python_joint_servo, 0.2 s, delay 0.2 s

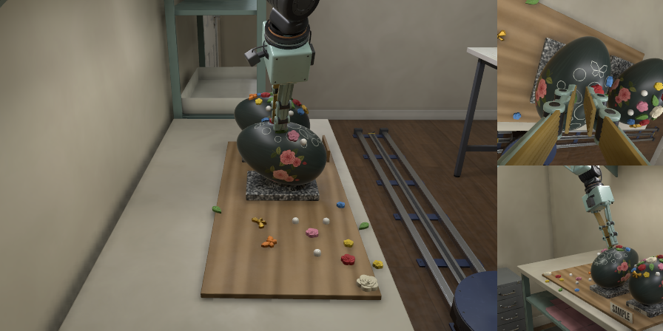R joints -23 50 66 -26 75 22, 929 230 1087, 3 -45 -89, 18 -88 45, 16. Torso joints 149. Base. Camera 965 1257 1446, 4 -90 -43, -100 -4 -1
arm.servo_j([-0.406, 0.876, 1.158, -0.456, 1.305, 0.387])
arm.gripper.move(0.016)
torso.move(0.149)
base.move(0.000, 0.000, 0.000)

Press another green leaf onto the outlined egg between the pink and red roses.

arm.servo_j([-0.415, 0.884, 1.153, -0.463, 1.308, 0.400])
arm.gripper.move(0.022)
base.move(0.000, 0.000, 0.001)
